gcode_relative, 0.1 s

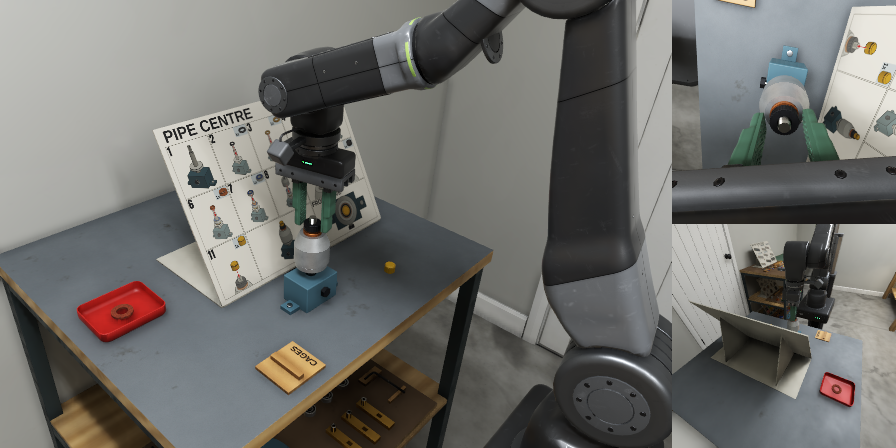R 528 4 153, 0 0 -100, 97 26 0, 36. Base. Camera 12 556 598, 56 -65 -51, -74 -67 5

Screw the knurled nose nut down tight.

G91 G1 X-0.7 Y0.3 Z-0.9 A0.3 B-0.3 C11.9 S35.6
